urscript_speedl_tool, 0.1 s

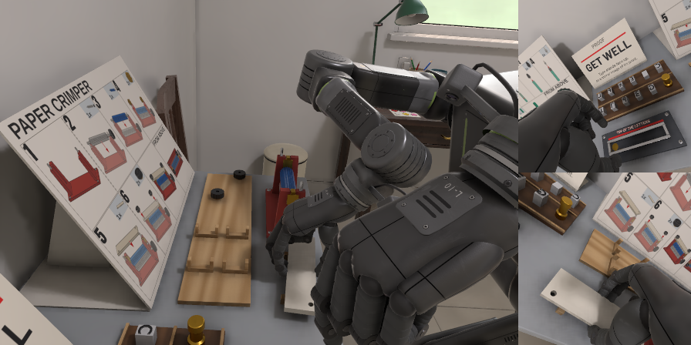R 92 395 467, 0 100 0, -99 0 11, 39, tips 15 21 124, 24 74 125, 6 74 125, -10 40 62, -21 40 56. L 100 235 212, 0 100 0, 98 0 20, 26, tips 15 -19 124, 15 -75 125, 6 -44 74, -10 -40 66, -21 -39 59. Base. Camera 423, 3 45 89, 100 -7 0

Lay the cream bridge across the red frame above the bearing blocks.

speedl(in_tool([-0.028, 0.010, -0.198, 0.00, 0.00, 0.00]), a=5) # right
rq_move(191) # right
set_thumb([0.000, 0.000, 0.000]) # right
set_index([0.000, 0.000, 0.000]) # right
set_middle([0.000, 0.000, 0.000]) # right
set_ring([0.000, 0.001, -0.009]) # right
set_little([0.000, 0.000, 0.000]) # right
speedl(in_tool([0.000, 0.000, 0.000, 0.00, 0.00, 0.00]), a=5) # left
rq_move(188) # left
set_thumb([0.000, 0.000, 0.000]) # left
set_index([0.000, 0.000, 0.000]) # left
set_middle([0.000, 0.000, 0.000]) # left
set_ring([0.000, 0.000, 0.000]) # left
set_little([0.000, 0.000, 0.000]) # left
set_base([0.000, 0.000, 0.00])
